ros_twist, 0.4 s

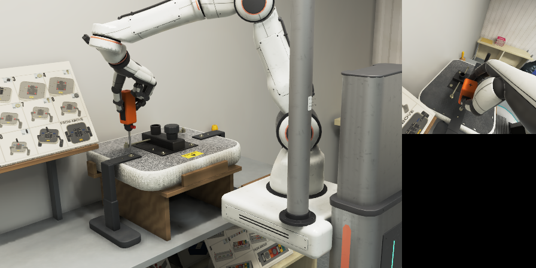R 584 206 433, 38 0 -92, 6 -100 2, 35, tips 21 38 176, 33 94 178, 9 95 178, -14 61 79, -31 59 72. Base. Camera -692 1026 748, 72 -64 -27, -67 -74 -3

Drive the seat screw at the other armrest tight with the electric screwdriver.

twist: {linear: {x: 0.000, y: 0.000, z: 0.000}, angular: {x: 0.00, y: 0.00, z: 0.00}}
gripper: {position: 0.020}
thumb: {thumb_x: 0.000, thumb_y: 0.000, thumb_z: 0.000}
index: {index_x: 0.000, index_y: 0.000, index_z: 0.000}
middle: {middle_x: 0.000, middle_y: 0.000, middle_z: 0.000}
ring: {ring_x: 0.000, ring_y: 0.000, ring_z: 0.000}
little: {little_x: 0.000, little_y: 0.000, little_z: 0.000}
cmd_vel: {linear: {x: 0.000, y: 0.000}, angular: {z: 0.000}}
